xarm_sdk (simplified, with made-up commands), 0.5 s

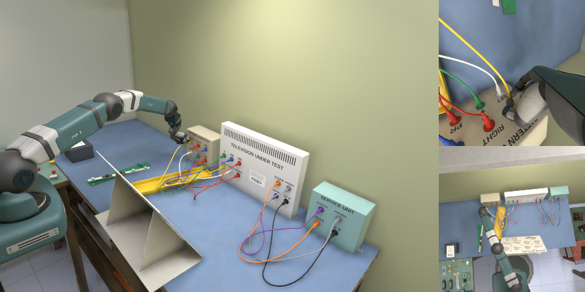R 801 239 109, 63 -41 -67, -7 82 -56, 0, tips 18 35 106, 19 56 108, 7 45 63. Base. Camera 16 -795 720, 63 65 -43, 73 -68 5
arm.set_servo_cartesian([800.9, 238.6, 108.9, -139.8, 29.2, -153.0])
arm.set_gripper_position(0)
arm.move_thumb(18.0, 35.4, 106.4)
arm.move_index(18.6, 56.3, 108.0)
arm.move_middle(6.5, 44.5, 62.6)
base.move(0.0, 0.0, 0.0)

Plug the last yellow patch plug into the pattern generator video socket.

arm.set_servo_cartesian([805.2, 239.3, 108.0, -139.8, 29.2, -153.0])
arm.move_thumb(19.0, 46.7, 100.7)
arm.move_index(20.6, 45.6, 101.7)
arm.move_middle(6.5, 44.5, 62.5)
base.move(0.1, 0.0, 0.0)
